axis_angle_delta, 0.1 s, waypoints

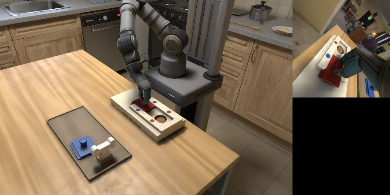R 383 158 60, 1 1 -100, 17 99 1, 13, tips 13 24 105, 17 50 106, 3 49 105. Base. Camera 846 709 565, -54 -63 -56, -77 64 2

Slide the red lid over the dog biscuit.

position: 0.0 7.6 0.0; rotation: -0.91 0.36 -0.20 0.9; gripper: 0.0; thumb: 0.2 1.4 -0.4; index: 0.0 -1.1 -0.4; middle: 0.0 -0.2 -0.1
base: 0.0 0.0 0.0
